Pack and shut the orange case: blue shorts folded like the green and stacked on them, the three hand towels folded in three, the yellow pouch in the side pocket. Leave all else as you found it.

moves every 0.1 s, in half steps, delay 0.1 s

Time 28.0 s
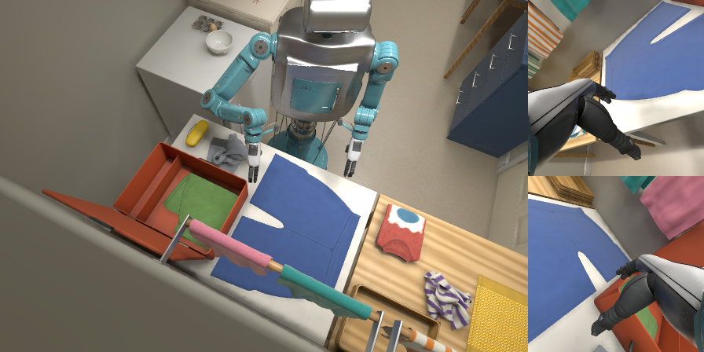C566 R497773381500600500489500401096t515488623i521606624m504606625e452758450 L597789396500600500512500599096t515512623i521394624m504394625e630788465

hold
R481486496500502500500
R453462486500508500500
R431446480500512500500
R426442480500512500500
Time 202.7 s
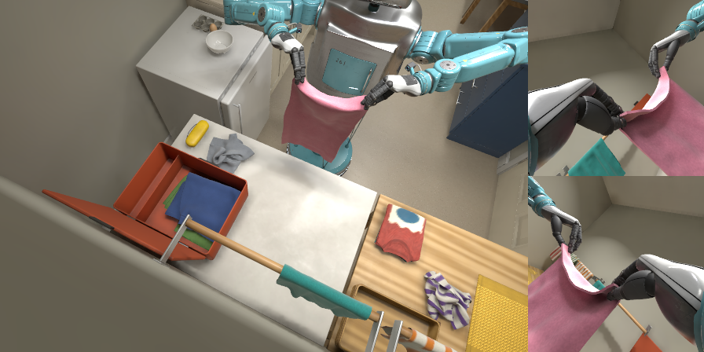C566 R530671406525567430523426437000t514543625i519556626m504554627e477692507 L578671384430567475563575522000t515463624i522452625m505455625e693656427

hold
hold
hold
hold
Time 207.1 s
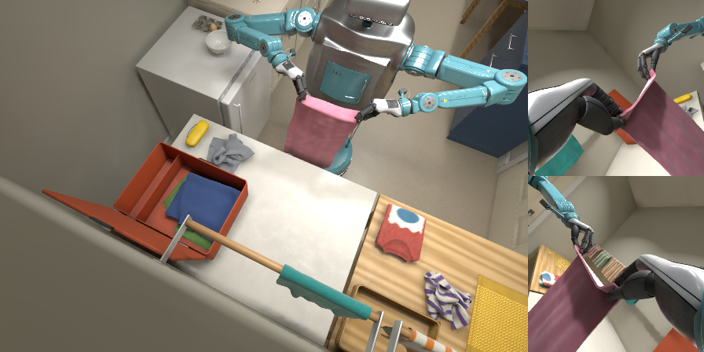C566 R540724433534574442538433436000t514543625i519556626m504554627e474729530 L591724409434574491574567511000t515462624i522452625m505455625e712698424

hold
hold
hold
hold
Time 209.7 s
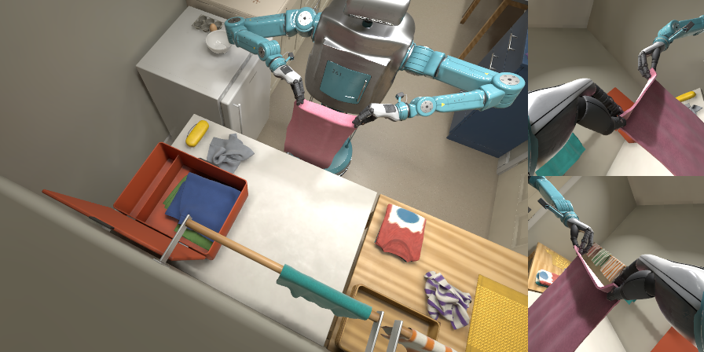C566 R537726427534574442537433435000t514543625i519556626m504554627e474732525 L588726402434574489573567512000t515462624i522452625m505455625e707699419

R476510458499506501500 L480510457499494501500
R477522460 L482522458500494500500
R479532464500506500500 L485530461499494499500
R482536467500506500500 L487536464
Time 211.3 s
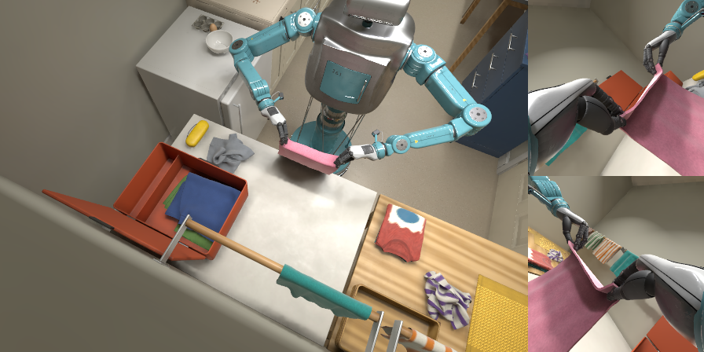C566 R523752398526574439529433431000t514543625i520556626m504554627e480747510 L574752374436575481572567520000t515462624i522452625m505455625e691723405

R479536467499504501500 L487538464
R480536465 L486538462499496499500
R479538467500504500500 L486538462
R479538467 L487536464500496500500
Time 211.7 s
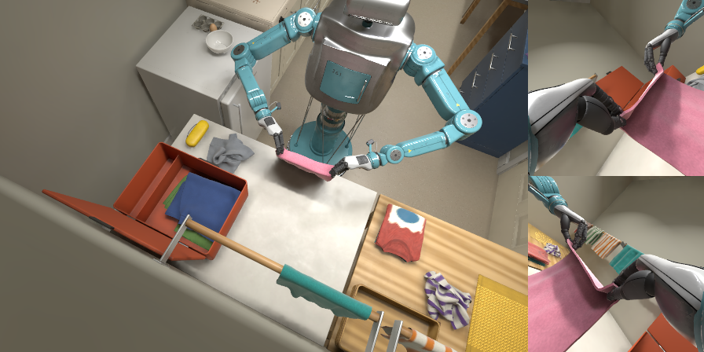C566 R520759391526574438528433431000t514543625i520556626m504554627e482750505 L571759367436574480571567521000t515462624i522452625m505454625e685728403

R481538468501504501500 L489538462
R479538467 L489538462500496500500
R479538467 L487538464
R479538467500504500500 L487538464499496499500
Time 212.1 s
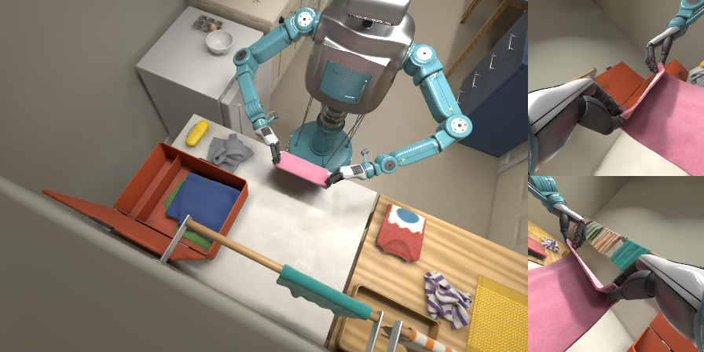C566 R517767385525575438527433431000t514543625i520556626m504554627e486753500 L568767360436574480571567523000t515462624i522452625m505454625e679732402

R479538467 L489538462
R479538467499504501500 L489538462500496500500
R479538467 L489538462500496500500
R479538467500504503500 L489538462e463528501
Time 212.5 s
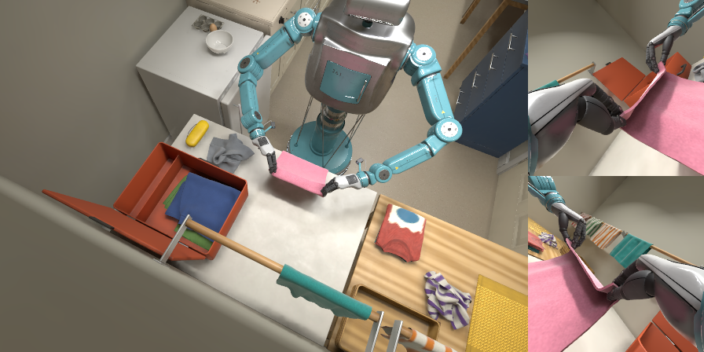C566 R514775378524574437526433431000t514543625i520556626m504554627e492758494 L564775353436574479570567523000t515462624i522452625m505454625e671736401

R479538467501504501500 L489538462499496499500e460528501
R479538467 L487540464
R479536470500504500500 L489536465500496500500
R485524481 L495524476
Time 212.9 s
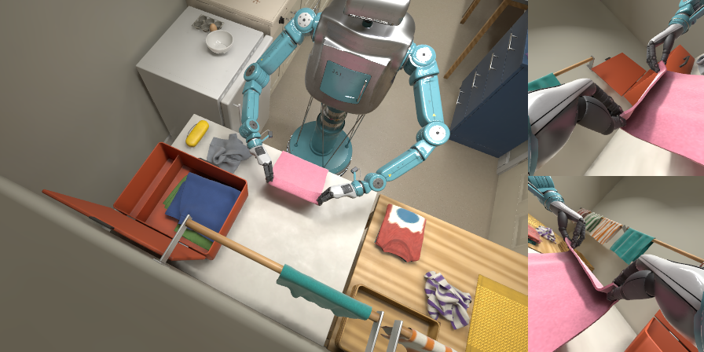C566 R510782371523574437525433430000t514543625i520556626m504554627e499761487 L561782346437574478570567524000t515462624i522453625m505454625e662741401

R491510492
hold
hold
hold
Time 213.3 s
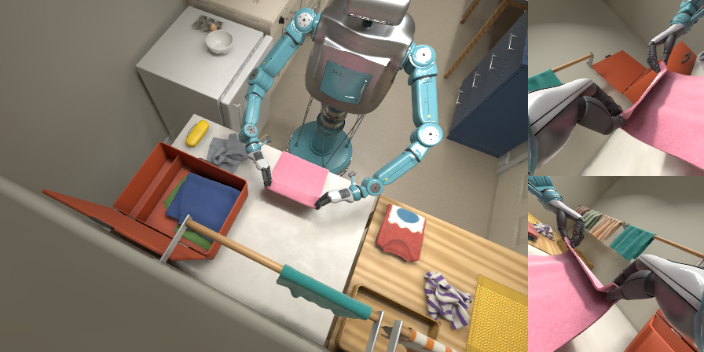C566 R510784369523574437525433430000t514543625i520556626m504554627e501762486 L560784345437574478570567524000t515462624i522453625m505454625e661742401

hold
hold
hold
hold
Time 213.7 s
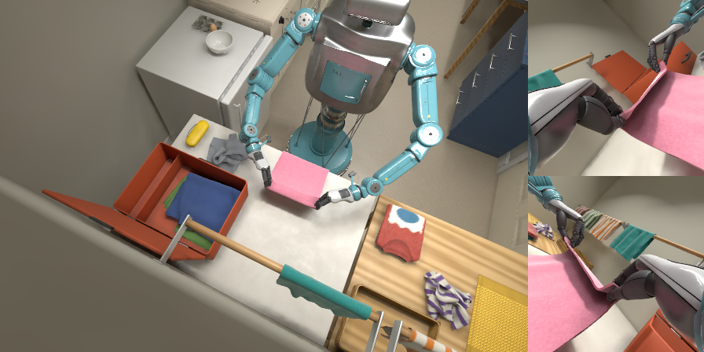C566 R509784369523574437525433430000t514543625i520556626m504554627e501762486 L560784345437574478570567524000t515462624i522453625m505454625e661742401

hold
hold
hold
hold
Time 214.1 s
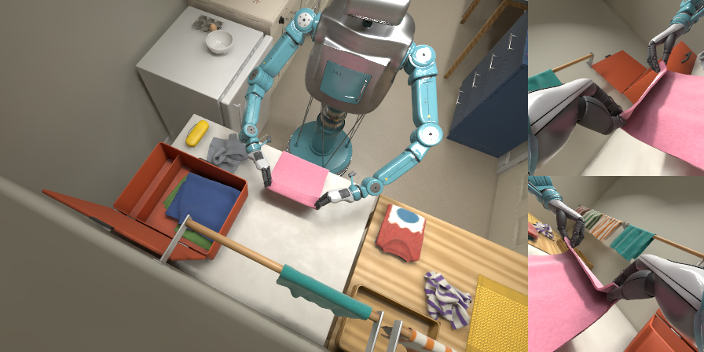C566 R509784369523574437525433430000t514543625i520556626m504554627e501762486 L560784345437574478570567524000t515462624i522453625m505454625e661742401

hold
hold
hold
hold
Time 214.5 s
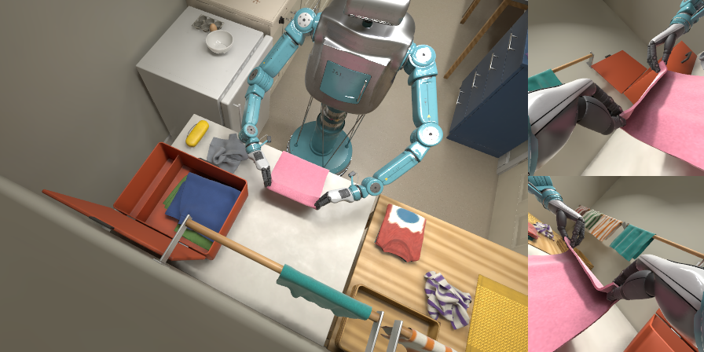C566 R509784369523574437525433430000t514543625i520556626m504554627e501762486 L560784345437574478570567524000t515462624i522452625m505454625e661742401

R493492493 L501492487
R488482486501504501500 L498484479499496499500
R485476481 L495478476
R485478481501504501500 L496480477501496499500
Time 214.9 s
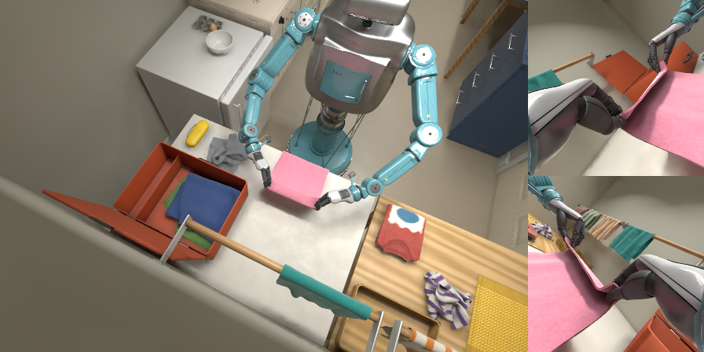C566 R509782368522574437524433430000t514543625i520556626m504554627e500759484 L559782343437574477570567525000t515462624i522453625m505454625e659740400

R487478479499504501500 L495478476501496499500
R485480481 L495478476500496500500
R485478481500504500500 L496478475
R485480481501504501500 L496480477500494500500
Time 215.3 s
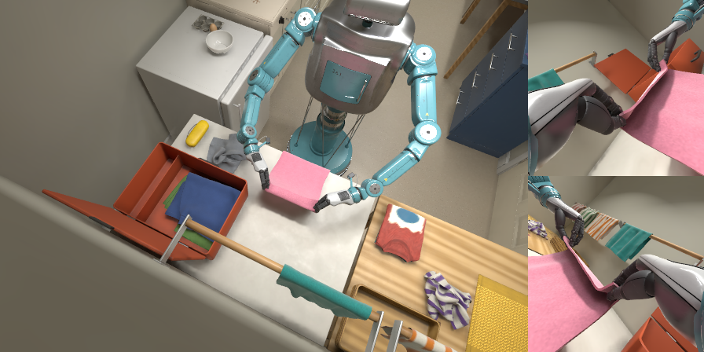C566 R507778364521574436523433430000t514543625i520556626m504554627e501756480 L557777339437574476569567526000t515462624i522453625m505454625e655737399

R485486478501504501500 L493486475
R485494478501504501500 L493496472
R484498476500504500500 L495500470499496499500
R485502478500504500500 L495502473
